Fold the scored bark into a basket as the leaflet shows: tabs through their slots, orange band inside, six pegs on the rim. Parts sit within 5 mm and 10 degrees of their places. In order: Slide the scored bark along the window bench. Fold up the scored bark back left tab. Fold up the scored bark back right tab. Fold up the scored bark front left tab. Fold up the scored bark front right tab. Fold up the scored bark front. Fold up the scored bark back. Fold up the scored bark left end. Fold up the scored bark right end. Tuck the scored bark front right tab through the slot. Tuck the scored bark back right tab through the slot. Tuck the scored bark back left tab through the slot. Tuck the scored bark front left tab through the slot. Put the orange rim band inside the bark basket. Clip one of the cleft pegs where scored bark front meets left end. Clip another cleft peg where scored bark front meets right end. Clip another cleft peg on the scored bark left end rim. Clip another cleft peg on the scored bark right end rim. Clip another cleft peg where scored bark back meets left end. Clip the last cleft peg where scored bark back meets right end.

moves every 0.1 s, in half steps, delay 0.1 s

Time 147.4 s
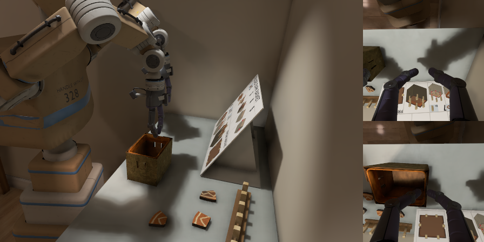C524 R483594433506600494529504596019t500482646i500518646e451505394 L488583480515599500523496597020t500519646i500482646e447503525

hold
hold
R497498499
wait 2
R498494501
R497488499
R496478498
R495468493
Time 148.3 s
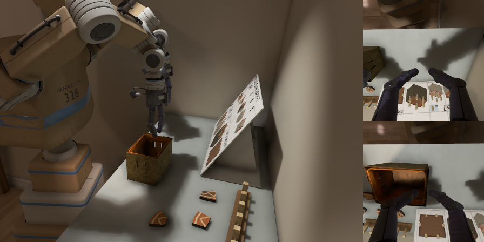C524 R483592433506600494529504596021t500481646i500518646e450504393 L488583480515599500523496597020t500519646i500482646e447503525

R494460485
R491460477
R490468475
R491478480
R495488489
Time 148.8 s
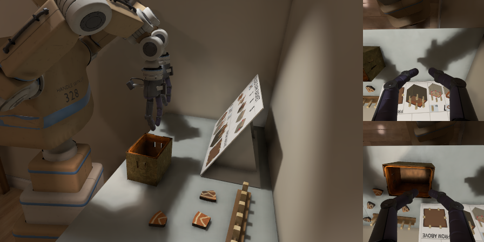C524 R482584429506600494529504596021t500481646i500518646e446500389 L488583480515599500523496597020t500519646i500482646e447503525

Re497494502
hold
hold
hold
hold
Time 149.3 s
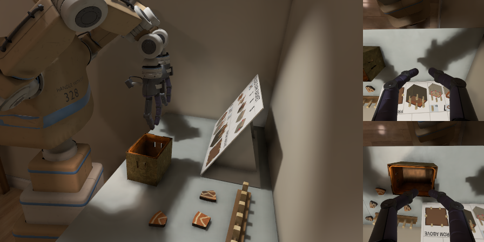C524 R481583427506600494529504596021t500481646i500518646e445498388 L488583480515599500523496597020t500519646i500482646e447503525

R504502488499502498500
R514506474499504496500
R526512450498508494500
R541518428495512493500
R549522413494516492500
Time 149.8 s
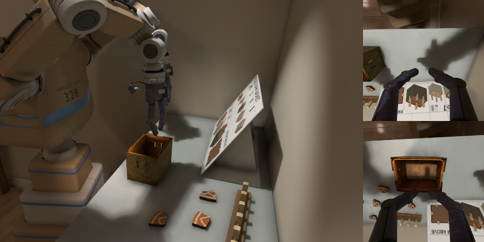C524 R486585419508599493533504594021t500481646i500518646e446499385 L488583481515599500523496597020t500519646i500482646e447503525

R553526408495518489500
R555526404495518489500e509522467
R554526405495518489500e513530469
R555524407493518490500e516540467
R549522416493516490500
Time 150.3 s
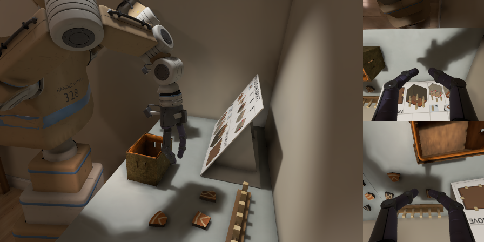C524 R503594390515598486550505586021t500481646i500518646e449508372 L488583480515599500523496597020t500519646i500482646e447503526

R538516432494512492500
R526510453495508493500
R511504478
hold
hold
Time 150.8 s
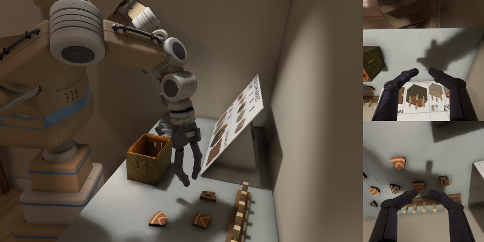C524 R510597379518597482556505583021t500481646i500518646e450512369 L488583480515599500523496597020t500519646i500482646e447503526

hold
hold
R498496504
R499496506
hold
hold
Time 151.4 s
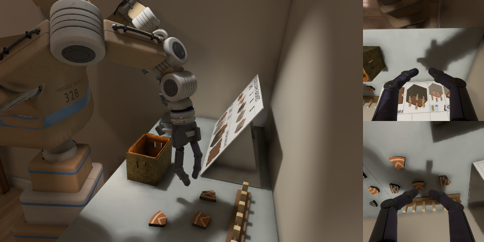C524 R510597380518597482556505583021t500481646i500518646e451512370 L488583480515599500523496597020t500519646i500482646e447503525

R497496502
hold
B500500501
B497494509
B492484524
B487473540
R495498496 B483464553
B480457562
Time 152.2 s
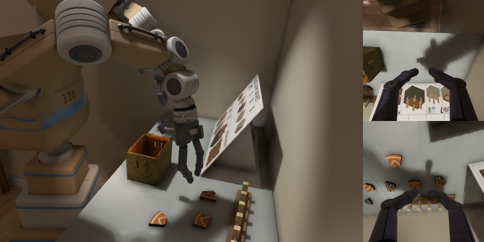C524 R512597383519597483550506586021t500481646i500518646e454512368 L484583482515599501516497599020t500519646i500482646e440502523

B479454566
B480456564
B481460559
B484467549
B489477533
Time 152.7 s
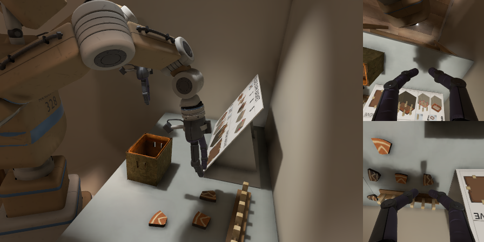C524 R519597391523597488528505596021t500481646i500518646e465512363 L468583480514599505492496600020t500519646i500482646e415503511

B494489517
hold
hold
hold
hold
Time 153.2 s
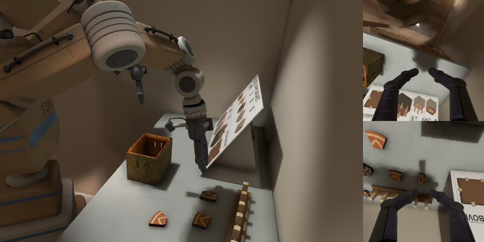C524 R520597394523597489522506597021t500481646i500518646e468512363 L463583480514599505486497599020t500519646i500482646e409503507

hold
hold
hold
R509492496501502497500
R525488490e509518503
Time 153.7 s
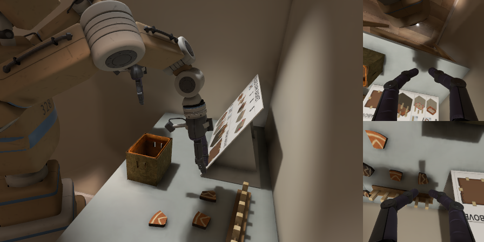C524 R520597393523597489522505597021t500481646i500518646e468512363 L463583479514599506486496599020t500519646i500482646e409503507

R549484483501506494500
R573486479502510492500
R587498486502510489500
R589514495502510489500e522568567
R573522501500510490500e518580580
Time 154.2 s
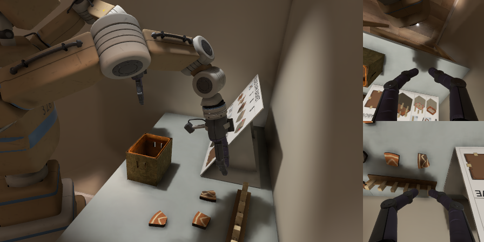C524 R539596389529595489530502595021t500481646i500518646e472522372 L463583479514599506486496599020t500519646i500482646e409503507

R553524503500508493500
R529514504
R511504505499502496500
hold
R496498501
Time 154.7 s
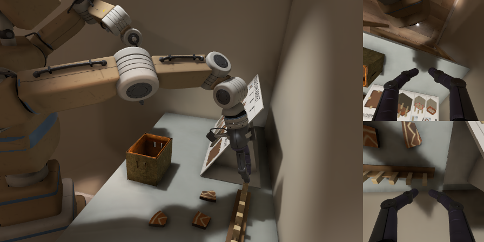C524 R550600390531594488535500594021t500481646i500518646e473534384 L463583479514599506486496599020t500519646i500482646e409502507

hold
hold
hold
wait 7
R493504500
R491512501500498500500
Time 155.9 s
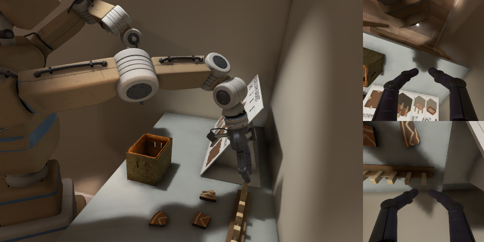C524 R550600390532594488535500594021t500481646i500518646e473534384 L463583479514599506486496599020t500519646i500482646e409503507

R492524503
R492532503501498497500
R491526501
R492516498t500505500i500496500
R492506498
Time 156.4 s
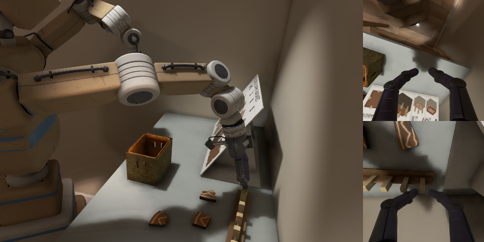C524 R550608391533594489533500594020t500481646i500518646e474536381 L463583479514599506486496599020t500519646i500482646e409503507

Rt500505500
Rt500505500i500496500
Rt500505500
Rt500502500i500499500
R493498497t500503498i500495498
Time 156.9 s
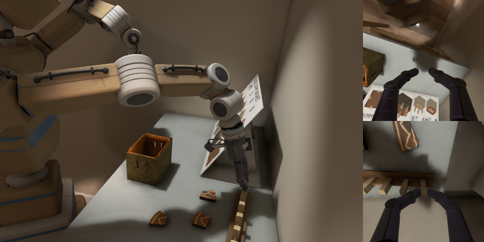C524 R550608391533594489533500594010t500488646i500514646e475536380 L463583479514599506486496599020t500519646i500482646e409503507

Rt500507496i500489495
Rt500510495i500484493
R494494499i500485494
R493490497
R492480498
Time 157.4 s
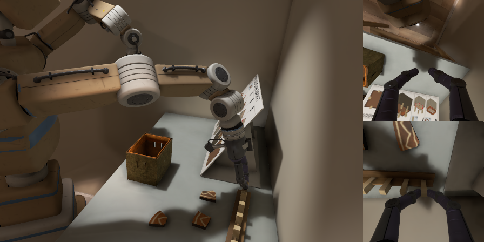C524 R550608391533594489533500594007t500489645i500513645e475536380 L463583479514599506486496599020t500519646i500482646e409503507

R492470498
R490460500
R483450497500502500500
R467434494498506497500
R449420493498508494500
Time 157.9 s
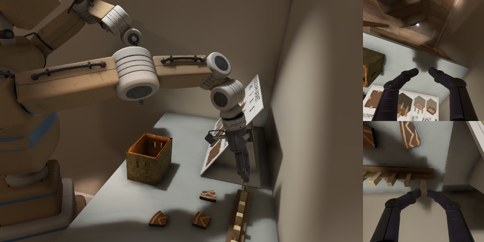C524 R548598390533594488535500594007t500489645i500513645e473527377 L464583480514599506486496599020t500519646i500482646e409503507

R428416501499508491500e481422433
R410422511499508491500e467416448
R396450533e461424478
R386476554499500503500e460436506
R384496565499496506500e469456522
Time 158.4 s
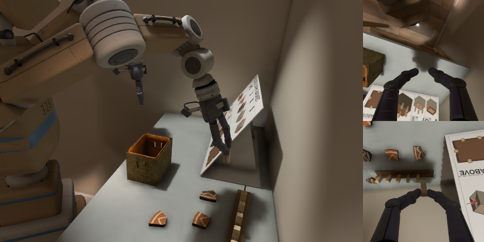C524 R530581393539591486539498592007t500489645i500512645e467509364 L463583479514599506486496599020t500519646i500482646e409503507

R381504570500494507500e470466530
R378508574500492507500e471470539
R377508575500492507500e471474549
R378508574500494507500e465474555
R382508572501494509500e465480558
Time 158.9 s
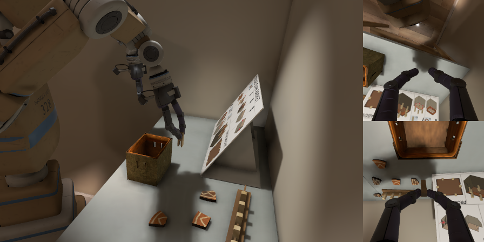C524 R499582412537592488534499594007t500489645i500512645e457498372 L463583480514599506486496599020t500519646i500482646e409503507

R392508565500494507500e471490556
R404508558502494506500e476498553
R427506545502496506500
R453502527501498504500
R476500511
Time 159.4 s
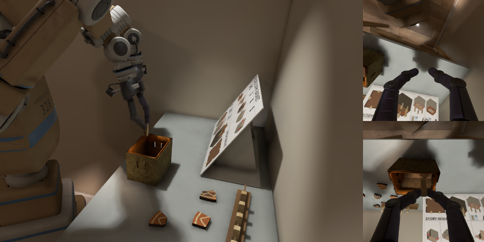C524 R472584428534593490529500596007t500489645i500512645e449495386 L463583480514599506486496599020t500519646i500482646e409503507

hold
hold
hold
hold
hold
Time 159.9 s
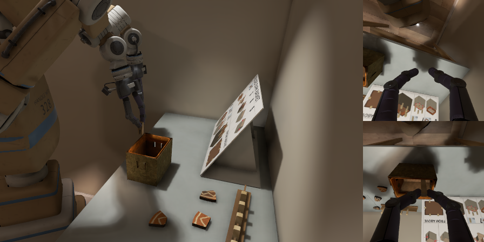C524 R470584430533594490528500596007t500489645i500512645e448495387 L463583480514599506486496599020t500519646i500482646e409503507

R498498497
hold
R499498498
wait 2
R497502499
R497506499
R497510499
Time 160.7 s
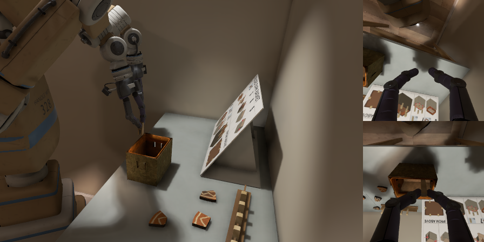C524 R470585430533594490528500596007t500489645i500512645e449495388 L463583480514599506486496599020t500519646i500482646e409503507

R497512499
R497510499
R497508499
R497504499
hold
